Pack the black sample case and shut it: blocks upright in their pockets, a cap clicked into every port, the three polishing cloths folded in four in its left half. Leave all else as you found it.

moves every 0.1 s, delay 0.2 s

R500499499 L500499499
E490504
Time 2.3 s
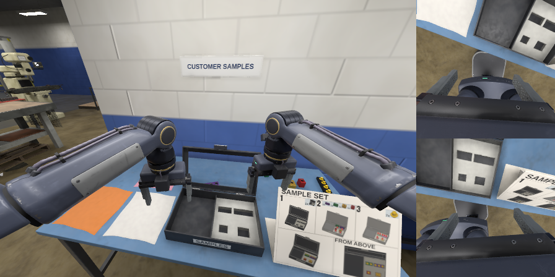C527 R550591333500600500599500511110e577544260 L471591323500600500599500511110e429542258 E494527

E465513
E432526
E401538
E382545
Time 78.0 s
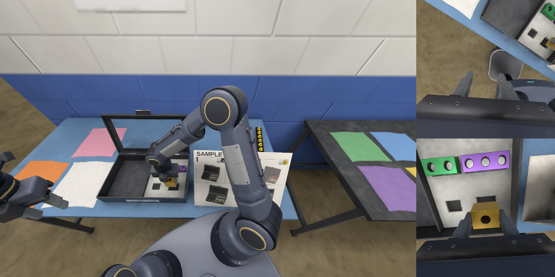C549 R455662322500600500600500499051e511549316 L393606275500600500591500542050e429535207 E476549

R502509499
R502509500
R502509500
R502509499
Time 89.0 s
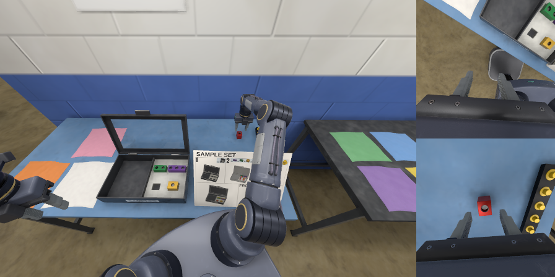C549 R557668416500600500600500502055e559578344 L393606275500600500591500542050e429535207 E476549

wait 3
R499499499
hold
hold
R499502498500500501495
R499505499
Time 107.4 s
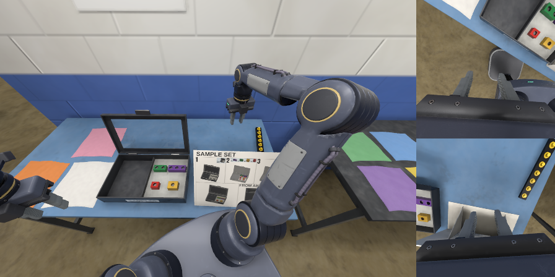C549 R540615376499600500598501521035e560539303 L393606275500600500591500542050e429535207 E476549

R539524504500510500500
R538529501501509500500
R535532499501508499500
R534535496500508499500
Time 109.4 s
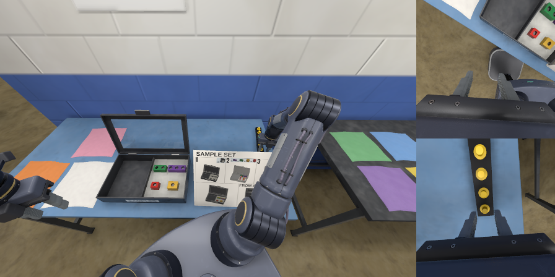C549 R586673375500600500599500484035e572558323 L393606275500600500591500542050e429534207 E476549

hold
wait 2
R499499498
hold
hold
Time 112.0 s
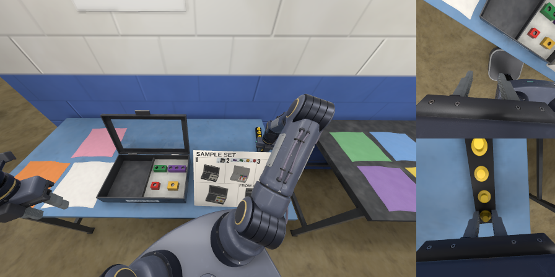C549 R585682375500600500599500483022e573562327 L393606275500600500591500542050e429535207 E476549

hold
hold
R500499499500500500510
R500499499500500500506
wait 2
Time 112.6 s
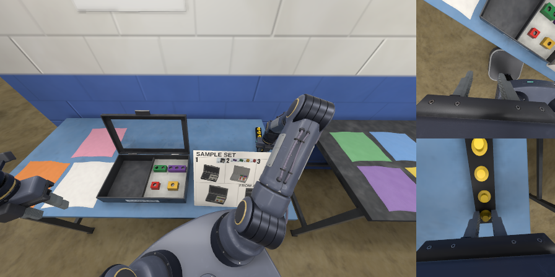C549 R585681376500600500599500483012e573562327 L393606275500600500591500542050e429535207 E476549

hold
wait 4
R500498498
hold
R500498498
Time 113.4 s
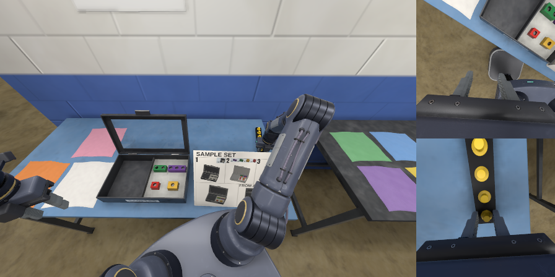C549 R585682375500600500599500483028e573562327 L393606275500600500591500542050e429535207 E476549

R500498499
R500498499
hold
hold
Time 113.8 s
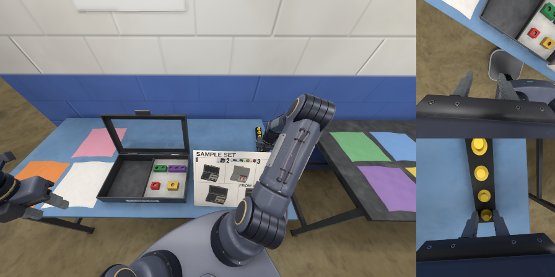C549 R585681375500600500599500483028e573562327 L393606275500600500591500542050e429535207 E476549

R500499499500500500472
hold
hold
hold
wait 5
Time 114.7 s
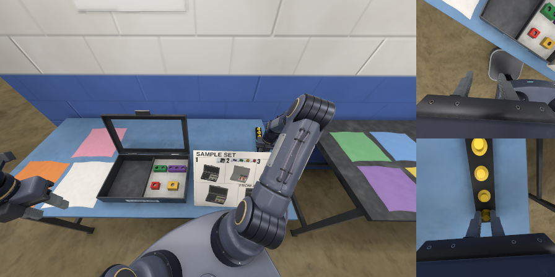C549 R585681375500600500599500483013e573562327 L393606275500600500591500542050e429535207 E476549

hold
R500498499
R500497499
R500495499
R499493499
R499491499
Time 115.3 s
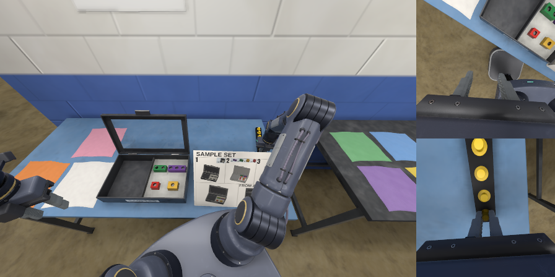C549 R585680375500600500599500483012e573561326 L393606275500600500591500542050e429535207 E476549

R500489498
R500485498
R499480499
R497474500
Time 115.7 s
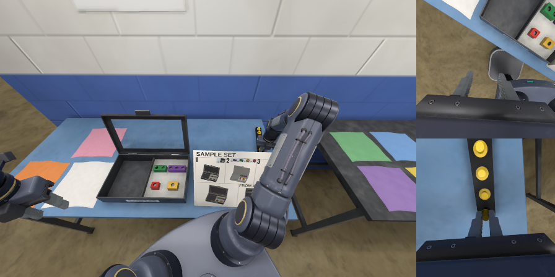C549 R585676375500600500599500483012e572559324 L393606275500600500591500542050e429535207 E476549

R495469499
R491464500500499500500
R487461502
R483458504500499500500
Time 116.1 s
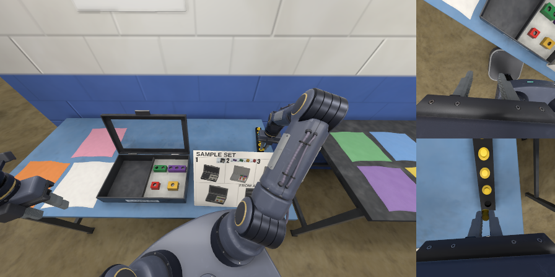C549 R583663376500600500599500484012e569552318 L393606275500600500591500542050e429535207 E476549

R480457504
R477455504500499500500
R477457504
R475459503500499500500
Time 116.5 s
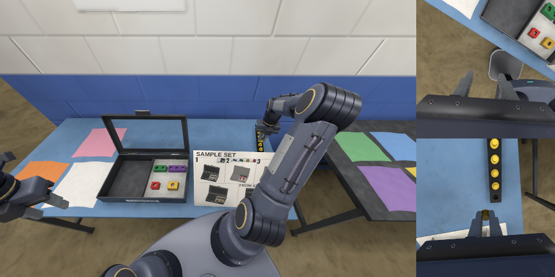C549 R574644378500600500599500485012e565545311 L393606275500600500591500542050e429535207 E476549

R473462501
R469468498500499500500
R465474495
R460479491500499501500
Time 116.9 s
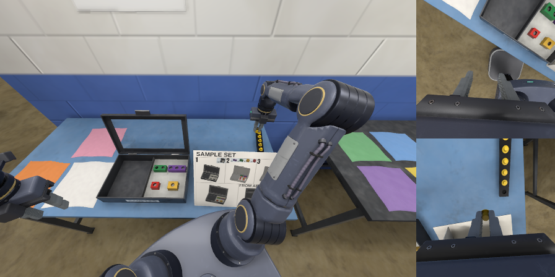C549 R562628379500600501599500486012e562541305 L393606275500600500591500542050e429535207 E476549

R457484487500498501500
R455487486
R454486486499499500500
R454487486499499500500
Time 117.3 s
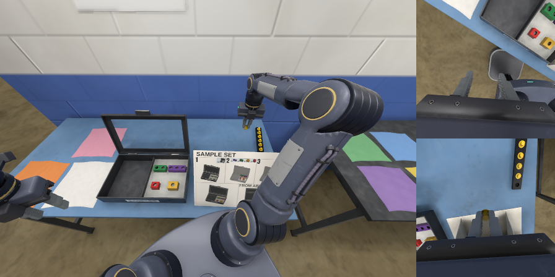C549 R544621374500600501599500488012e560539301 L393606275500600500591500542050e429535207 E476549

R454487486500499500500
R455487485
R454487485500499500500
R454488486500498501500
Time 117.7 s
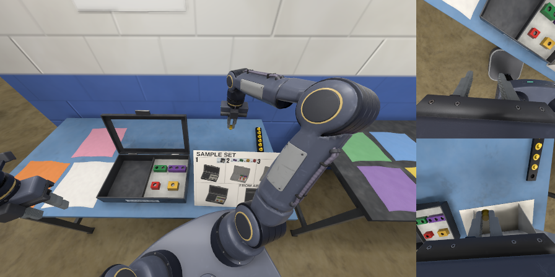C549 R524615369500600500599500489012e557537300 L393606275500600500591500542050e429535207 E476549

R453488486
R454490485500499501500
R455493485500499500500
R456498484500498500500
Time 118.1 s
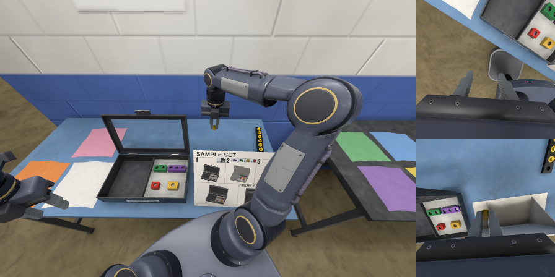C549 R503610363500600500600500491012e552537303 L393606275500600500591500542050e429535207 E476549

R456504484
R456510483500498501500
R458514483500498501500
R458516482500498500500
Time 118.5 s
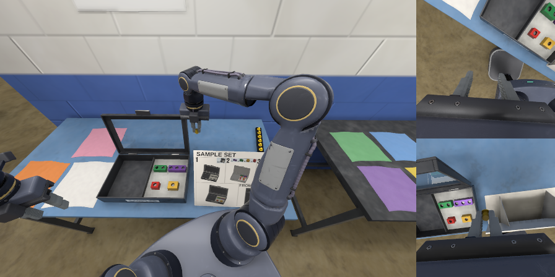C549 R484612356500600500600500494012e544538307 L393606275500600500591500542050e429535207 E476549

R460517484500498500500
R466521485500498501500e478509513
R474525488500498501500
R485529491
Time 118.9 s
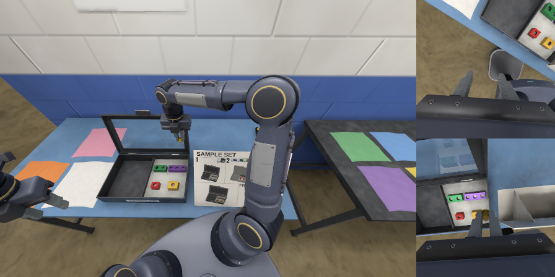C549 R467620349500600500600500497012e533541312 L393606275500600500591500542050e429535207 E476549

R493532494
R501536497
R506538498
R508538499
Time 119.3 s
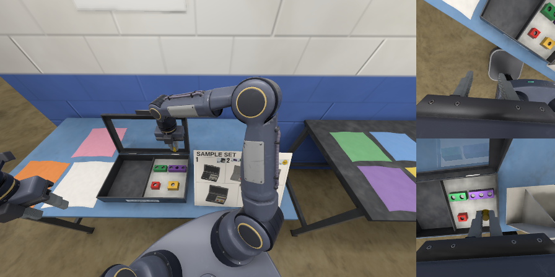C549 R463636347500600500600500498012e528544316 L393606275500600500591500542050e429535207 E476549

R507536499
R506532499
R505526499
R504519499
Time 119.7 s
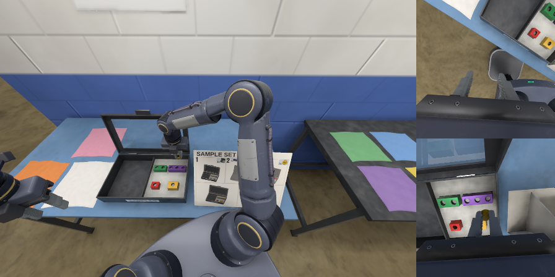C549 R465650347500600500600500498012e525547320 L393606275500600500591500542050e429535207 E476549

R503512499
R502505499
hold
hold
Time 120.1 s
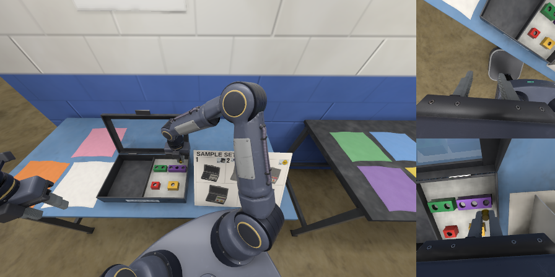C549 R466656347500600500600500498012e523549322 L393606275500600500591500542050e429535207 E476549

hold
hold
R502500500
hold
R501499500
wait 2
